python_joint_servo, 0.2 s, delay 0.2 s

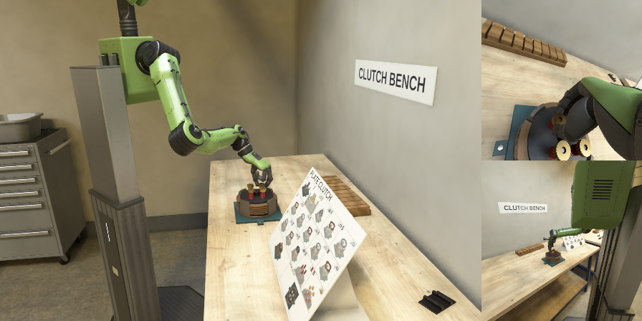R joints -26 40 114 -82 91, 306 -417 113, 0 3 -100, 34 -94 -3, 17, tips 15 30 125, 24 63 126, 6 62 125, -10 41 62. Torso joints 931. Base. Camera -659 -1279 646, 67 67 -32, 70 -71 -5
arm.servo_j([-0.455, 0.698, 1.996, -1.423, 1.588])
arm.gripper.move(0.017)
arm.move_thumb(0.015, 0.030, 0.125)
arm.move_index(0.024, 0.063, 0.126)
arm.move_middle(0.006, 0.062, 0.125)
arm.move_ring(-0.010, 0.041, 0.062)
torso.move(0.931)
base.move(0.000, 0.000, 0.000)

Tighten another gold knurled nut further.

arm.servo_j([-0.391, 0.658, 1.973, -1.547, 1.671])
arm.gripper.move(0.002)
arm.move_thumb(0.018, 0.058, 0.114)
arm.move_index(0.021, 0.048, 0.121)
arm.move_middle(0.006, 0.051, 0.120)
arm.move_ring(-0.010, 0.041, 0.058)
